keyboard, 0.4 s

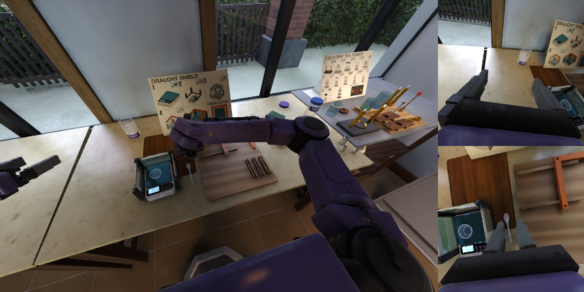R -115 462 368, -14 91 40, 95 1 31, 27. L -555 366 255, -6 42 90, 100 -1 6, 94. Base. Head -16 49. Camera 596, 0 75 66, 100 0 0

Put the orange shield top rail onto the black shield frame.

R> d93 r2 w55 z4
